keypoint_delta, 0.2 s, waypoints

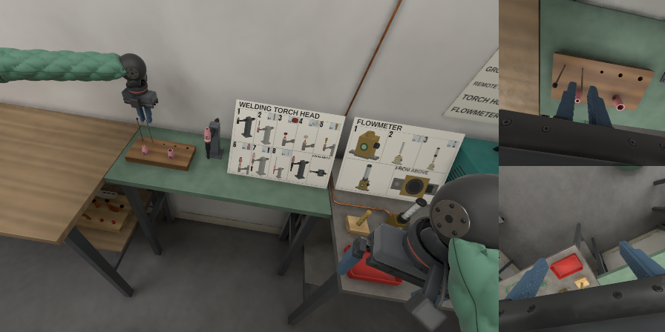R 254 392 121, 0 100 0, -92 0 38, 110. L -356 599 774, 0 100 0, 98 0 -18, 19. Base. Camera 1604, 7 73 68, 100 -10 0

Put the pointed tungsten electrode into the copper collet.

R500500500 L500500500492501504510501500 B500500500
